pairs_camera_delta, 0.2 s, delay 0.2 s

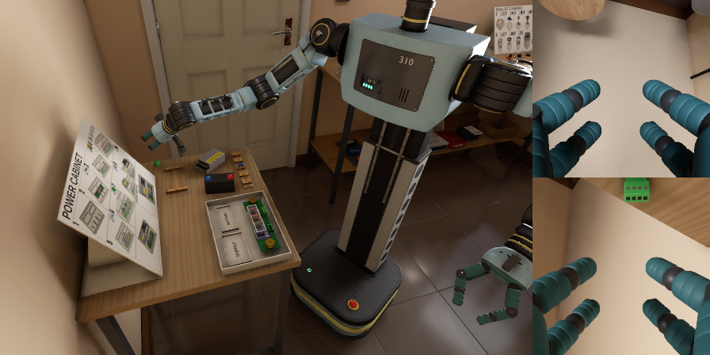R -390 -131 1130, -63 24 74, -55 53 -64, 35, tips 19 -26 131, 19 26 131, -19 25 131, -19 -26 131. L 394 251 622, -64 77 6, 58 53 -62, 30, tips 19 23 131, 19 -23 131, -19 -24 131, -19 23 131. Base. Camera 733, 2 -77 -64

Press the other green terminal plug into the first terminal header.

R: position x=-14 y=+43 z=+28 rotation rx=-0.4 ry=-0.9 rz=-0.5 grip=+1 thumb thumb_x=+0 thumb_y=+0 thumb_z=+0 index index_x=+0 index_y=+0 index_z=+0 middle middle_x=+0 middle_y=-1 middle_z=+0 ring ring_x=+0 ring_y=+0 ring_z=+0 | L: position x=+1 y=+0 z=+0 grip=-1 thumb thumb_x=+0 thumb_y=+0 thumb_z=+0 index index_x=+0 index_y=+0 index_z=+0 middle middle_x=+0 middle_y=+0 middle_z=+0 ring ring_x=+0 ring_y=+0 ring_z=+0 | base forward=+0 left=+0 turn_left=+0.0
